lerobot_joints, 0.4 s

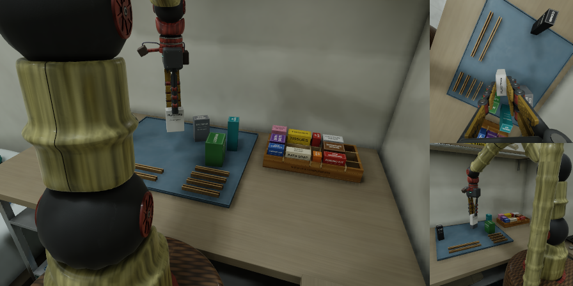R joints -3 7 27 88 1 57 74, 594 34 193, 0 1 -100, 95 31 1, 25. Torso joints 143. Base. Camera -209 -159 515, 87 7 -49, 9 -100 1
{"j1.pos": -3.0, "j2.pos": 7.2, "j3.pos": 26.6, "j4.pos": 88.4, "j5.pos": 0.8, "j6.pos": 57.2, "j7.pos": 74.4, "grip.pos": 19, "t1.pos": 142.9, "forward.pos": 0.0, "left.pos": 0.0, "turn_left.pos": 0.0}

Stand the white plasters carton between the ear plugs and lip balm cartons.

{"j1.pos": 9.4, "j2.pos": 9.0, "j3.pos": 26.1, "j4.pos": 86.6, "j5.pos": -0.2, "j6.pos": 58.1, "j7.pos": 45.7, "grip.pos": 16, "t1.pos": 142.9, "forward.pos": 0.0, "left.pos": 0.0, "turn_left.pos": 0.0}
